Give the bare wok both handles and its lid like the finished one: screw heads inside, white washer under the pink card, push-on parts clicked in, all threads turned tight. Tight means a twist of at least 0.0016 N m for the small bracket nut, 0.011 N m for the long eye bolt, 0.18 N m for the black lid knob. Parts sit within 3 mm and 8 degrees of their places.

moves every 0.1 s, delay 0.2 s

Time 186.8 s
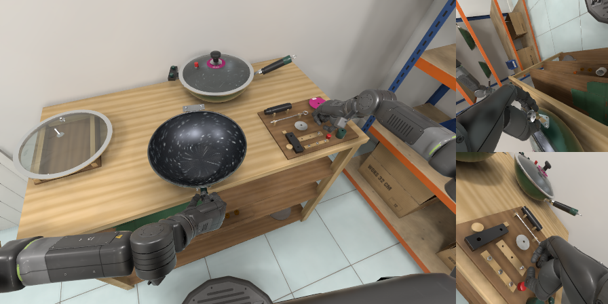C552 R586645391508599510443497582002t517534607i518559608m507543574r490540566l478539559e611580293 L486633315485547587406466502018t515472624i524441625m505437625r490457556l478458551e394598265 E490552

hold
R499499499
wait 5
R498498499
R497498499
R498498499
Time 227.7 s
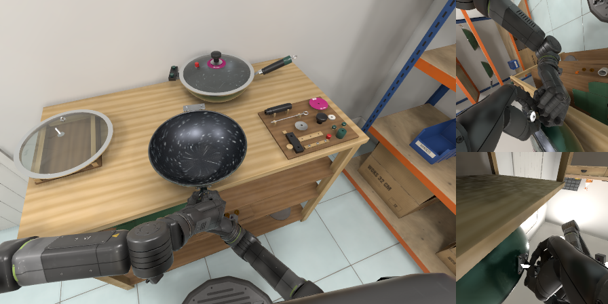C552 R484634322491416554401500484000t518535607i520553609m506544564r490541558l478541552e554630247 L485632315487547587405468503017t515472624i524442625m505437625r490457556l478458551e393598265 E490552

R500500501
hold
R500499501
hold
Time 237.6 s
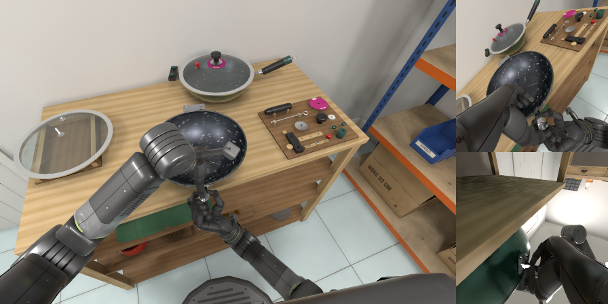C552 R483634322491416554401500484000t518535606i519553608m507544565r490542558l478541552e553630248 L486622322510598481499481402065t515493624i521413625m504413626r488412622l473410609e421610274 E490552

hold
Le494494504
Le483483511
Le476474517
Le476470518
Le478467518
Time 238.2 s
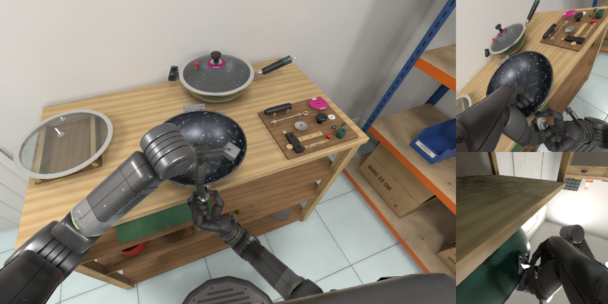C552 R483634322491416554401500484000t518535606i519553608m507544565r490543558l478541552e553630248 L486622322510598481499481402065t515493624i521413625m504413626r488412622l473410609e418607276 E490552

Le480465517
Le483464516
Le485463515
Le490471511
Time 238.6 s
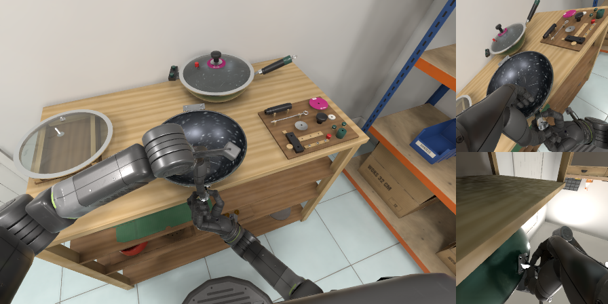C552 R483634322491416554401500484000t518535606i519553608m507544565r490543558l478541552e553630248 L486622322510598481499481402065t515493624i521413625m504413626r488412622l473410609e408594283 E490552

hold
hold
hold
L500504501
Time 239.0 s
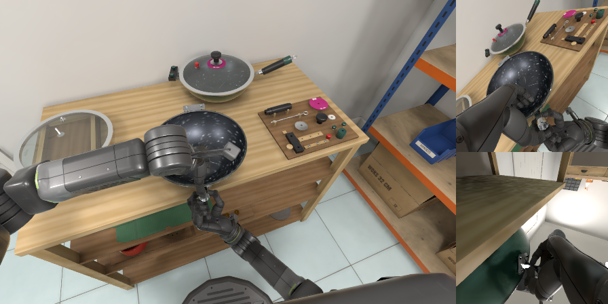C552 R483634322491416554401500484000t518535606i519553608m507544565r490543558l478541552e553630248 L486622322510598481499481402065t515493624i521413625m504413626r488412622l473410609e404583288 E490552

L500509501499500500500
L500515501498499500500
L501518502498499500500
L501518501
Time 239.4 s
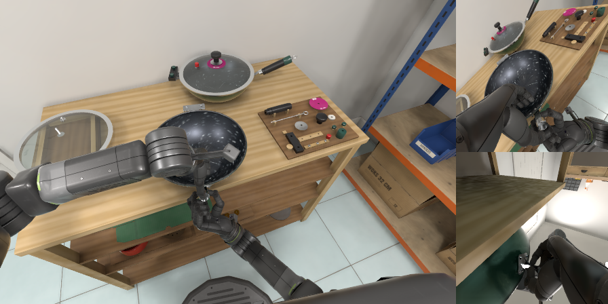C552 R483634322491416554401500484000t518535606i519553608m507544565r490543558l478541552e553630248 L485624322510597480499480402065t515493624i521413625m504413626r488412622l473410609e404584287 E490552

L500515501499500500500
L500511500
L500507501e499500500
hold
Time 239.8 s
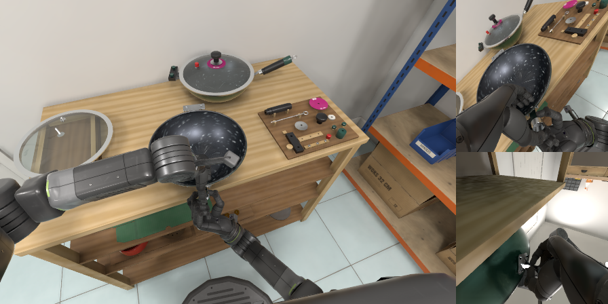C552 R483634322491416554401500484000t518535606i519553608m507544565r490543558l478541552e553630248 L486632323510597478499478402065t515493624i521413625m504413626r488412622l473410609e405587285 E490552

hold
hold
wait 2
Lt500495500i500505500m500505500r500505500l500505500
hold
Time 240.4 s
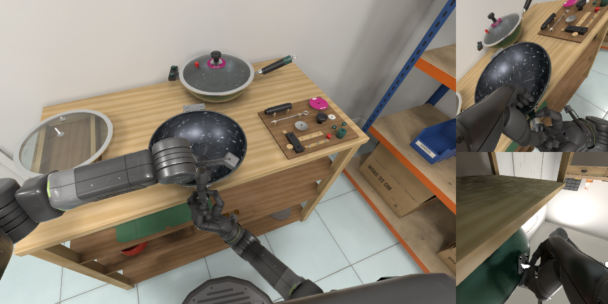C552 R483634322491416554401500484000t518535606i519553608m507544565r490543558l478541552e553630248 L486633323511597478499478402065t515493624i521413625m504413626r488412622l473410609e405587286 E490552

Li500505500m500505500r500505500l500505500
Lt500496500i500505500m500505500r500505500l500505500
Lt500496500i500505500m500505500r500505500l500505500
Lt500496500i500505500m500505500r500505500l500505500
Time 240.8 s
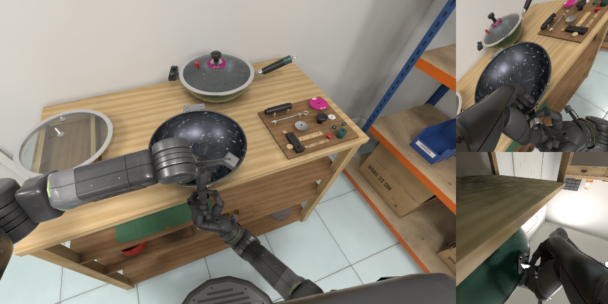C552 R483634322491416554401500484000t518535606i519553608m507544565r490543558l478541552e553630248 L486633323511597478499478402055t515489624i521419625m504418626r488418622l473416609e405587286 E490552

Lt500496500i500499500m500506500r500505500l500505500
Lt500496500i500499500m500506500r500505500l500505500
Lt500496500m500506500r500505500l500505500
Lt500501500m500506500r500505500l500505500
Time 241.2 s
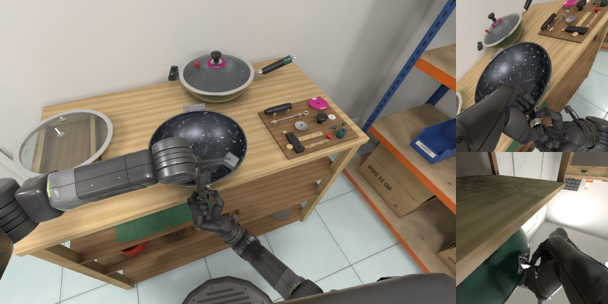C552 R483634322491416554401500484000t518535606i519553608m507544565r490543558l478541552e553630248 L486633323511597478500478402046t515484625i521421626m504425626r488424622l473423609e405587285 E490552

Lt500498500i500502500m500501500l500502500
Lt500493499i500504500m500502499
Lt500492499
Lt500490499i500505500m500504499l500501500
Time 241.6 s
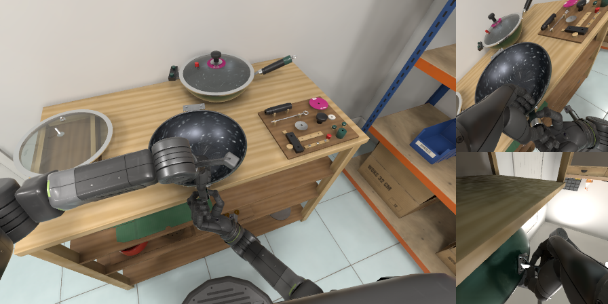C552 R483634322491416554401500484000t518535606i519553608m507544565r490543558l478541552e553630248 L486633323511597478500478402044t515484625i521421626m504428626r488429622l473428609e405587285 E490552

Lt500489498i500505499
Lt500488498i500506499r500502499
Li500505499m500504499
hold
Lr500501500
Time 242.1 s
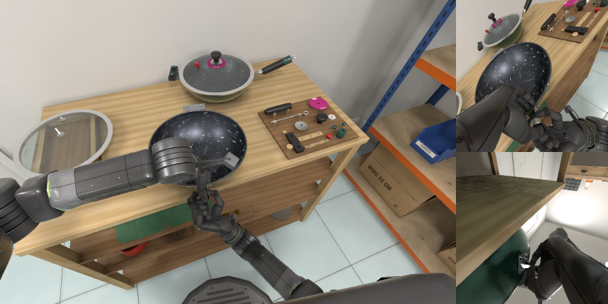C552 R483634322491416554401500484000t518535607i519553608m507544565r490543558l478541552e553630248 L486633323511597478500478402043t515483625i521423625m504428626r488429622l473429609e405587286 E490552

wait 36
Rt499504498
hold
hold
R500499500
hold
hold
hold
hold
hold
hold
hold
hold
hold
hold
hold
hold
hold
hold
hold
hold
hold
hold
hold
hold
hold
hold
hold
hold
hold
hold
hold
hold
hold
hold
hold
hold
Rt499502499i500497498
Rt500501500i500499500
Rt500499500i500501500
Rt500498500i500502500
Rt500497500i500503500
Rt500497500i499503500
Rt500497500i499507500m500499503r500500502l500499502
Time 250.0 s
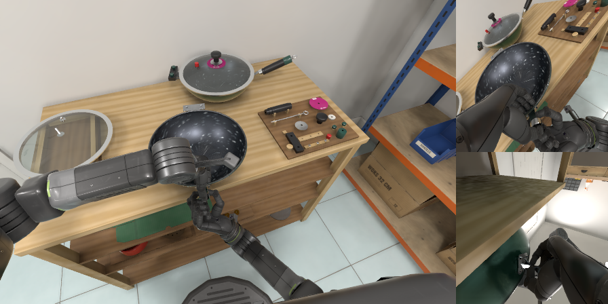C552 R483634322491416554401500484002t518533606i519554608m507544565r490543558l478541552e553630248 L486633323510597478500478402043t515483625i521423625m504428626r488428622l473429609e405587285 E490552

Rt500499500m500500506r500501503l501498503
Rt500501500m500500506r500498506l500499502
Ri500502500m500500506r500499504l501498503
Rm500500502l501499503
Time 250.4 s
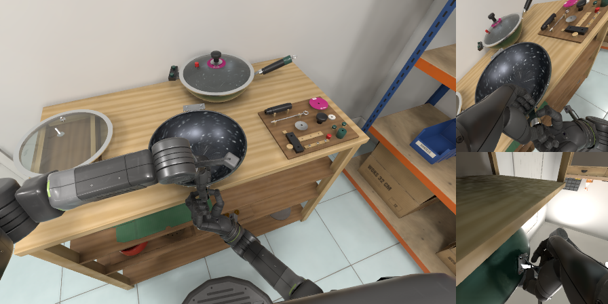C552 R483634322491416554401500484007t518530606i518560608m507543568r490543559l478540554e553630248 L486633323511597478500478402043t515483625i521423625m504428626r488428622l473429609e405587285 E490552

Rt500501500m500500502r500500502
Rm500500502l500500502
hold
Rr500499501
Rl501500501
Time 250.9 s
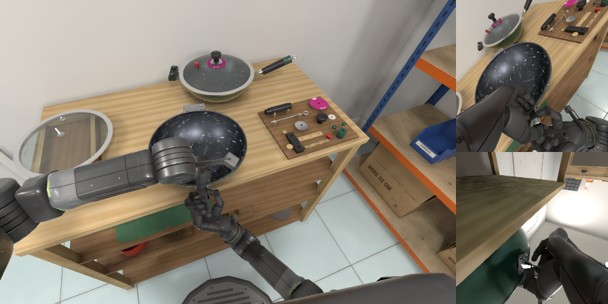C552 R483634322491416554401500484006t518532607i518562608m507543574r490541565l479539558e553630248 L486633323511597478500478402043t515483625i521423625m504428626r488428622l473429609e405587285 E490552

Rr500499501
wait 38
R501505496
R503512492
R508522486
R516527484
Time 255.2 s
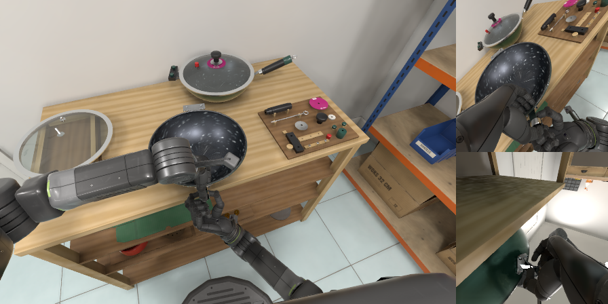C552 R484636321491416554401500484006t518532607i518562608m507543574r490540566l479538560e553630248 L486633323510597478500478402043t515483625i521423625m504428626r488428622l473429609e405587285 E490552

R534524489
R551515497
R561505502
R561496504
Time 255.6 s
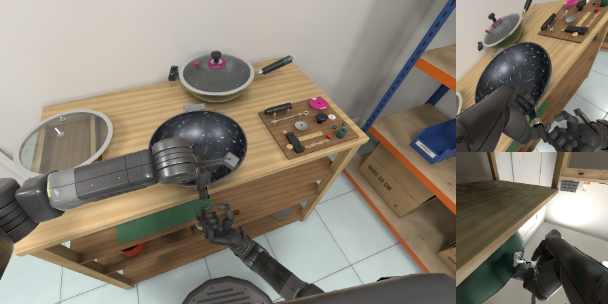C552 R494645316491417554401500484006t518532607i518562608m507543574r490540566l479538560e554630248 L486633323511597478500478402043t515483625i521423625m504428626r488428622l473429609e405587286 E490552

R558484505
R556475506
R554471507e545487487
R551471508498501501500e542485489
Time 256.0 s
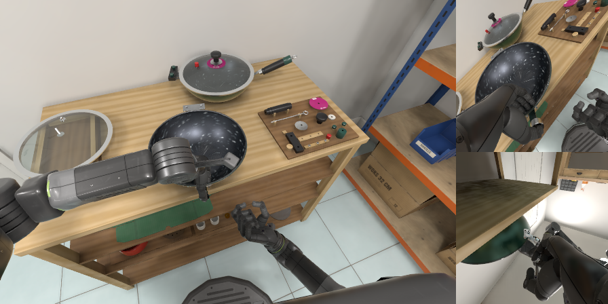C552 R522641318491417554401500483006t518532607i518562608m507543574r490540566l479538560e575628242 L485633323510597478500478402043t515483625i521423625m504428626r488428622l473429609e404587285 E490552

R544474512490501503500
R534479516483502506500
R523485517478502507500
R515489517477502507500
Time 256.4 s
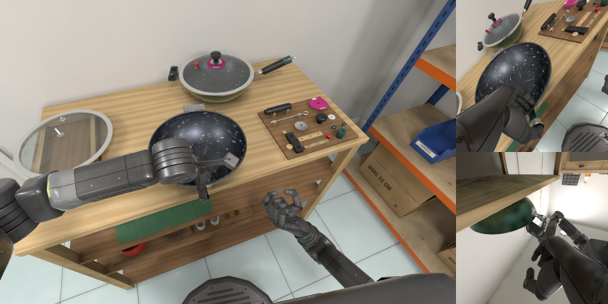C552 R539631323493422562401496484006t518532607i518562608m507543574r490540566l479538560e588623238 L485633323510597478500478402043t515483625i521423625m504428626r488428622l473429609e404587285 E490552

R511491518476502506500
R511491519476502506500
R512490519476502507500
R511490519476503507500
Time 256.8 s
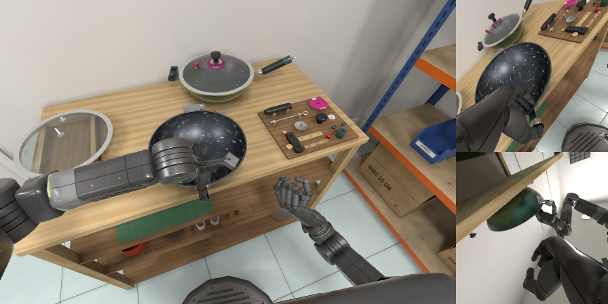C552 R546628331502447585402483491006t518532607i518562608m507543574r490540566l479538560e596618231 L485633323510597478500478402043t515483625i521423625m504428626r488428622l473429609e404587286 E490552

R511490519476502506500
R511491519476502506500
R512491520476502506500
R511492520476502506500
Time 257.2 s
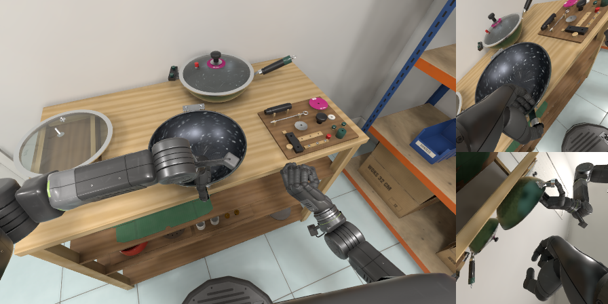C552 R551625340508479598404472502006t518532607i518562608m507543574r490540566l479538560e602613227 L485633323510597479500478402043t515483625i521423625m504428626r488428622l473429609e404587286 E490552

R510494518476502506500
R508497516476502507500
R508499515476502507500
R508501515476502506500
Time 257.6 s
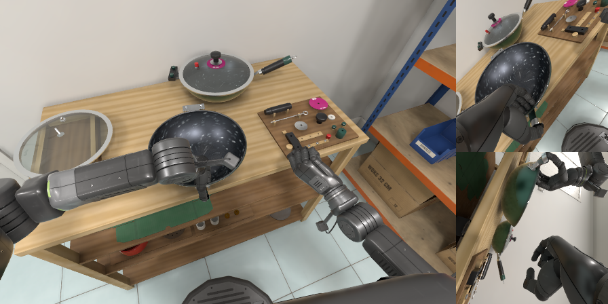C552 R557624349511520597408465518006t518532607i518562608m507543574r490540566l479538560e608609229 L485633323510597478500478402043t515483625i521423625m504428626r488428622l473429609e404587285 E490552

R508502516476502506500e505499520
R508502516476502506500e504499524
R507502515476502506500e507496529
R508502516476502506500e510492533
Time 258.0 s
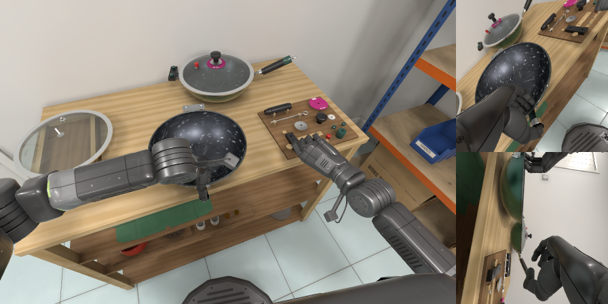C552 R560626354511549587411465531006t518532607i518562608m507543574r490540566l479538560e610608235 L485633323510597478500478402043t515483625i521423625m504428626r488428622l473429609e404587285 E490552

R509503516476502506500e511488537
R509503516476502506500
R508503516476502506500
R508503517476502507500
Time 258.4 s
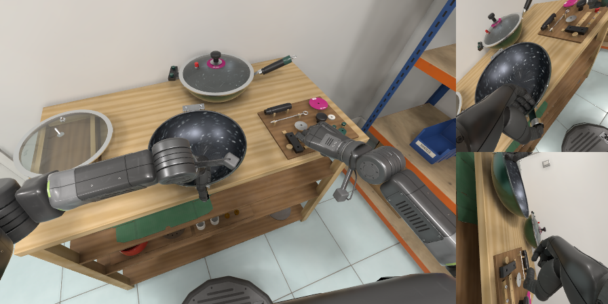C552 R563628360507576564415470544006t518532607i518562608m507543574r490540566l479538560e614605249 L485633323510597478500478402043t515483625i521423625m504428626r488429622l473429609e404587285 E490552

R509503517476502507500
R509503517476502506500
R509504517476502506500
R508504517477502506500
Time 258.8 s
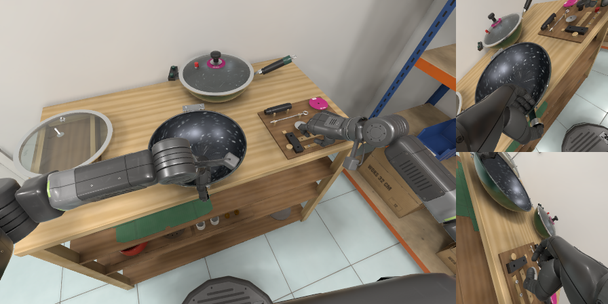C552 R567631366500594534419480556006t518532607i518562608m507543574r490540566l479538560e615599265 L485633323510597478500478402043t515483625i521423625m504428626r488429622l473429609e404587285 E490552

R508504517477502506500
R507506515478502506500
R506515512482502505500
R504525508488501503500
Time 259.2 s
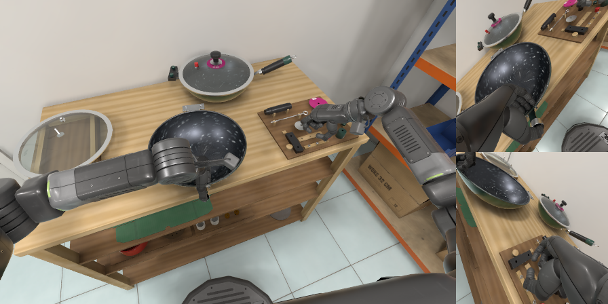C552 R571634373490599496423495563006t518532607i518562608m507543574r490540566l479538560e607595286 L485633323510597478500478402043t515484625i521423625m504428626r488429622l473429609e404587285 E490552

R502525503494500501500
R500519500
R500509499
hold
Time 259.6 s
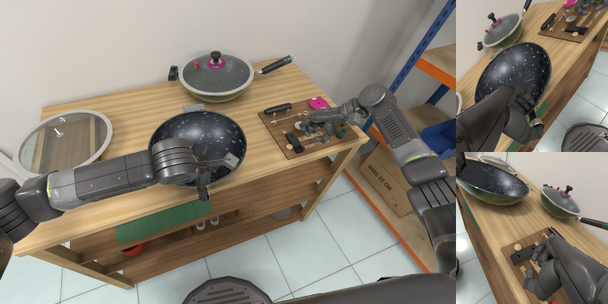C552 R572643374487598484423500564006t518532607i518562608m507543574r490540566l479538560e602595292 L485633322510597478500478402043t515484625i521423625m504428626r488429622l473429609e404587285 E490552

hold
hold
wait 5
R498498498
hold
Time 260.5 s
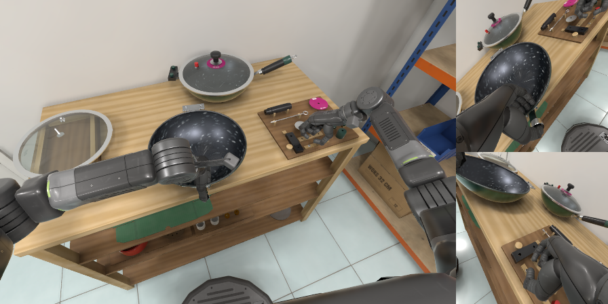C552 R572645374487598485423500564006t518532607i518562608m507543574r490540566l479538560e601596292 L485633323510597478500478402043t515484625i521423625m504428626r488429622l473429609e404587285 E490552

hold
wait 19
R500502499
R500506500
R500510500
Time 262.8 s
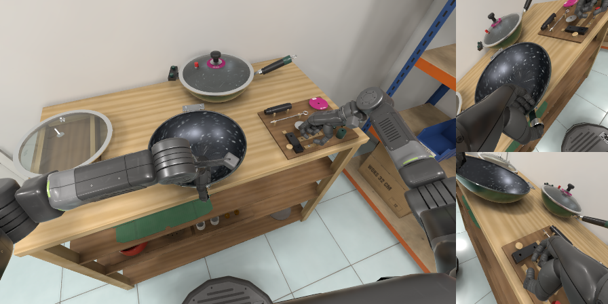C552 R572644374487598485423500564006t518532607i518562608m507543574r490540566l479538560e601596292 L485633323510597478500478402043t515484625i521423625m504428626r488429622l473429609e404587285 E490552

R500511501
R500511500
R500509499
R500506499
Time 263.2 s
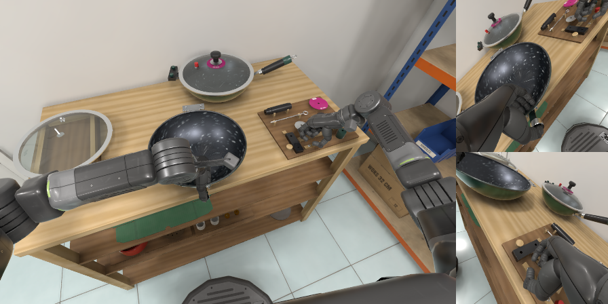C552 R572648375487598485423500564006t518532607i518562608m507543574r490540566l479538560e600597292 L485633323510597478500478402043t515484625i521423625m504428626r488429622l473429609e404587285 E490552

R500503499
hold
R499499499
hold
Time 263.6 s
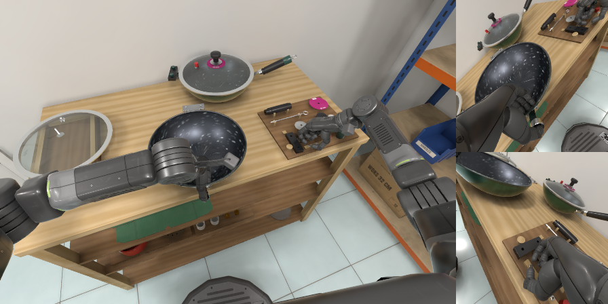C552 R572652375487598485423500564006t518532607i518562608m507543574r490540566l479538560e599598292 L485633323510597478500478402043t515484625i521423625m504428626r488429622l473429609e404587285 E490552

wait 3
Rt500501500i500499500
Rt499505500i500495500
hold
Rt500503500i501495500
Ri501495500
Rt501501500i501495500
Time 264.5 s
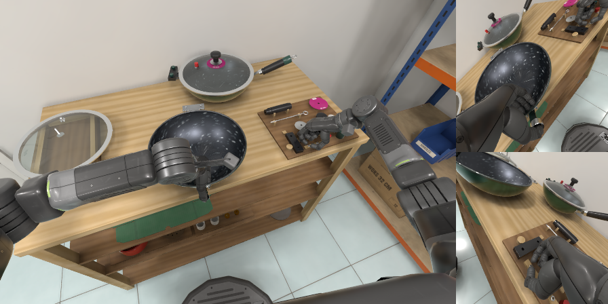C552 R572652375487598485423500564000t517536607i518559608m507543574r490540566l479538560e599598292 L485633323510597478500478402043t515484625i521423625m504428626r488429622l473429609e404587285 E490552

Rt500502500i500495500
Rt500500499i500499499
R500500499t500502497i500497497m500500497r500500497l500501498
Ri501497497l501500497
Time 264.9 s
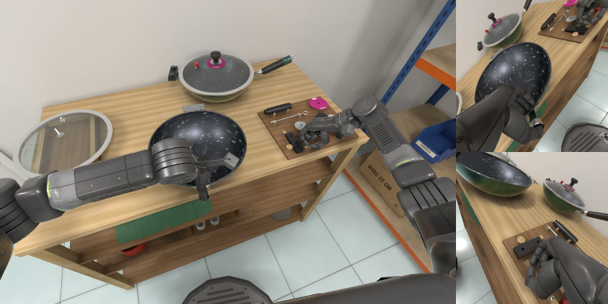C552 R572652375487598485423500564000t518536607i519554609m507543574r490540566l479538560e599598292 L485633323510597478500478402043t515484625i521423625m504428626r488429622l473429609e404587285 E490552

Rt501505498i501495498m500500497r500500497l501500497
R499499499m500500497r500500497l501500497
Rm500500497r500500497
R499500499m500500497r500500497l500500498
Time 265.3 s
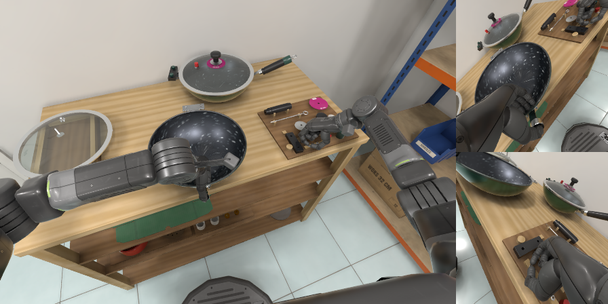C552 R572652375487598485423500564000t517535606i519554608m507543571r490540563l479539557e598598292 L485633323510597478500478402043t515484625i521423625m504428626r488429622l473429609e404587285 E490552

hold
Rm500500497r500501498l500501498
hold
hold
R499499499m500501498r500501499l500501499
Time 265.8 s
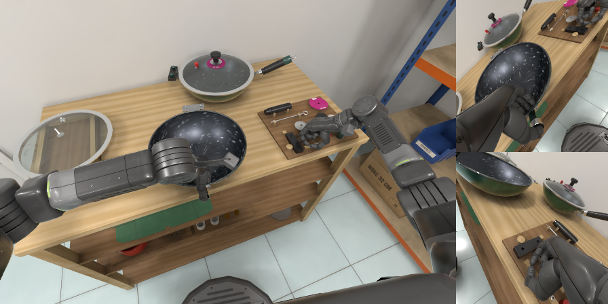C552 R572652375487598485423500564000t518535607i519554608m507544567r490540559l479539554e598598293 L485633323510597478500478402043t515484625i521423625m504428626r488429622l473429609e404587285 E490552

hold
hold
R499500499
hold
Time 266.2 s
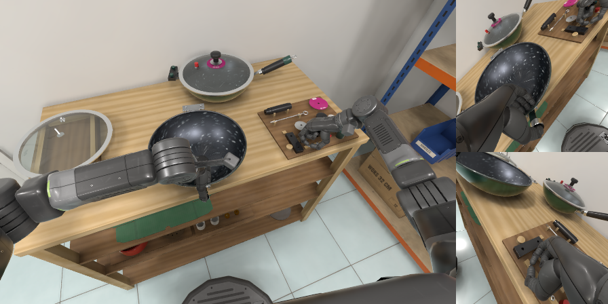C552 R572652375487598485423500564000t518535607i519554608m507545564r490541558l478541552e598598293 L485633323510597478500478402043t515484625i521423625m504428626r488429622l473429609e404587285 E490552

hold
R499499499
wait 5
R499498499t500504498m500500501r500501500
R499496499i500496498l500500501
R499494499
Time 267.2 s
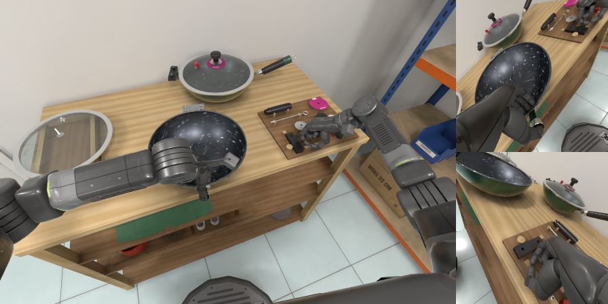C552 R572652375487598485423500564000t518535607i519554608m507545564r490541558l478541552e598598293 L485633323510597478500478402043t515484625i521423625m504428626r488429622l473429609e404587285 E490552

R500491499i501497498m500500501r500500501
R500489499t500503499m500500502l501500501
R499487499
R498484499r500500501
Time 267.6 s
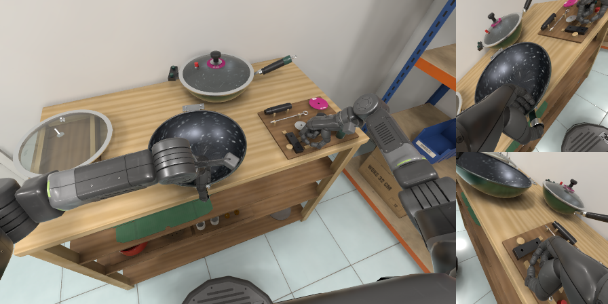C552 R572650375487598485423500564000t517535607i519554609m507545565r490542558l478541553e599597292 L485633323510597478500478402043t515484625i521423625m504428626r488429622l473429609e404587285 E490552

R499483499l500500501
R500485499m500499501
R500489499
hold
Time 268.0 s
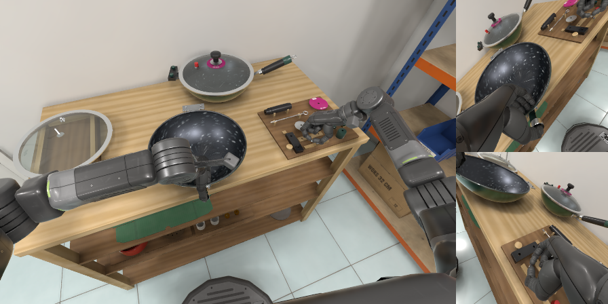C552 R572644375487598485423500564000t517535607i519554608m507544567r490542560l479541554e601596292 L485633323510597478500478402043t515484625i521423625m504428626r488429622l473429609e404587285 E490552

Rr500499501
R499499499
hold
hold
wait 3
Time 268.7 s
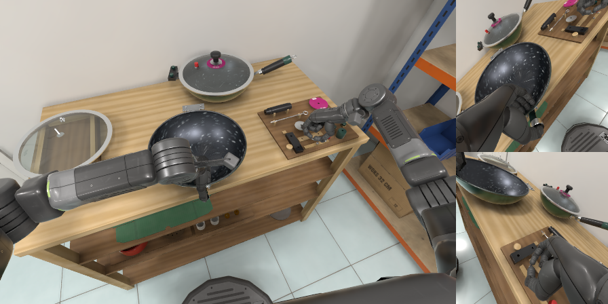C552 R572642375487598485423500564000t517535607i519554608m507544568r490541561l479541554e601595292 L485633323510597478500478402043t515484625i521423625m504428626r488429622l473429609e404587285 E490552

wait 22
Rt501503498i500498499
hold
hold
hold
hold
hold
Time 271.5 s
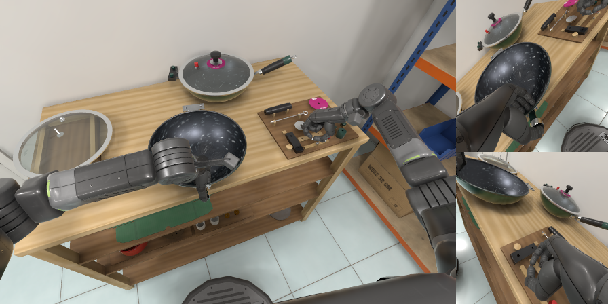C552 R572642375487598485423500564000t518535607i519554609m507544568r490541561l479541554e601595292 L485633323510597478500478402043t515484625i521423625m504428626r488429622l473429609e404587285 E490552

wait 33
R499492499
R499485499501500499500
R497479497502499497500
R495479493503496494500
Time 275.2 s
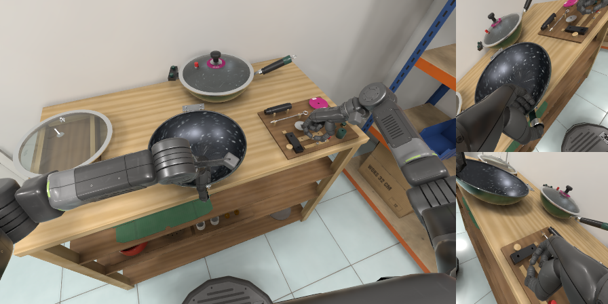C552 R572640375487598485423500564000t518535607i519554609m507544568r490541561l479541554e602595292 L485633323510597478500478402043t515484625i521423625m504428626r488429622l473429609e404587285 E490552

R491483489504493489500
R488490487506490485500
R487493486507489484500
R487493485507489484500
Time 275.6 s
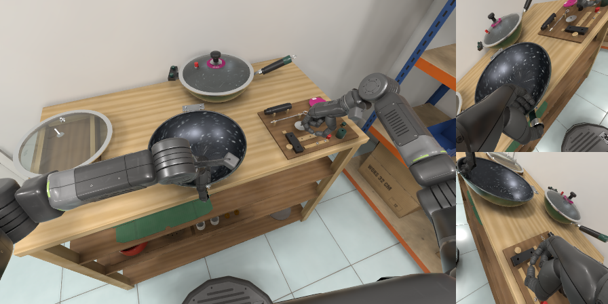C552 R570633372500599490419506559000t518535607i519554609m507544568r490541561l479541554e605593290 L485633323510597478500478402043t515484625i521423625m504428626r488429622l473429609e404587285 E490552

R488494484506489484500
R488494484506488483500t500503499i501497498
R488494485507489483500
R487494485507489484500
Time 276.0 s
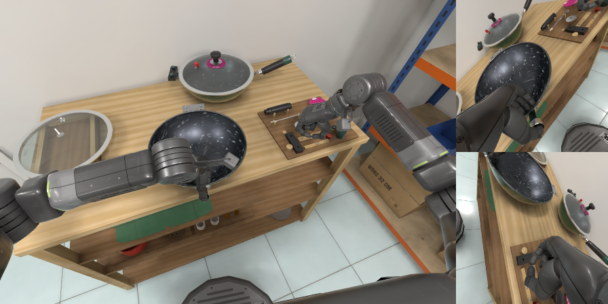C552 R566631366524597501414521546000t518535607i519554609m507544568r490541561l479541554e608592288 L485633323510597478500478402043t515484625i521423625m504428626r488429622l473429609e404587285 E490552

R488495485507489484500
R488495485507489484500
R488494484507488483500
R488494484507488483500
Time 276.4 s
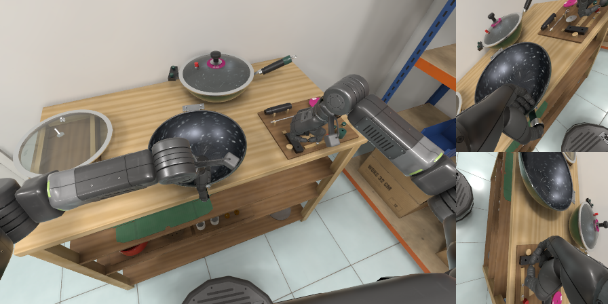C552 R562629361545588517414538535000t518535607i520554608m507544568r490541561l479541554e609591288 L485633323510597478500478402043t515484625i521423625m504428626r488429622l473429609e404587285 E490552

R488495485507489483500
R488496485506489483500
R489496484506489483500
R489496484507489484500
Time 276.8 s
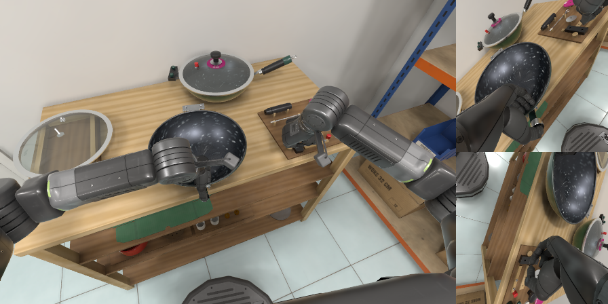C552 R558627356561572534421555526000t518535607i520554608m507544568r490541561l479541554e608591289 L485633323510597478500478402043t515484625i521423625m504428626r488429622l473429609e404587285 E490552

R489496484507489484500
R489496484507489483500
R489496484507489483500
R489497484507489483500
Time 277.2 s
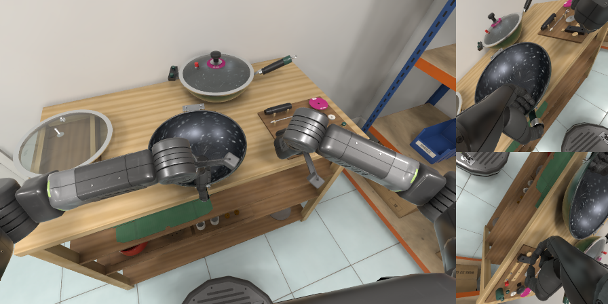C552 R554625350569552551432571520000t518535607i520554608m507544568r490541561l479541554e606592291 L485633323510597478500478402043t515484625i521423625m504428626r488429622l473429609e404587285 E490552

R489499483507489483500
R488500481507489483500
R487502480507489484500
R487503480507489483500
